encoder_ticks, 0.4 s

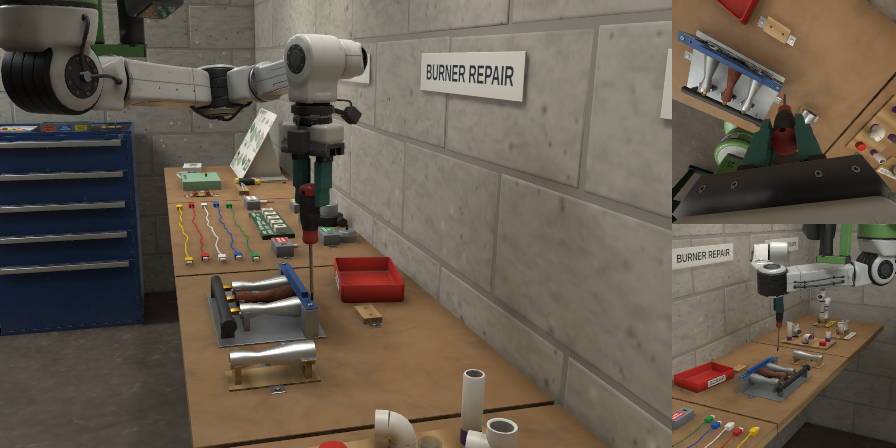R joints -50 84 81 113 -88 -102 79, 720 -39 258, 0 0 -100, 62 -78 -1, 31. Torso joints 474. Base. Camera 476 -1125 481, 25 94 -23, 97 -25 1
1480,2999,2965,3336,1048,893,2946,31,474,0,0,2048

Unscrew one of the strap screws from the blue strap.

1438,2992,2968,3365,1052,896,3429,0,474,0,0,2048
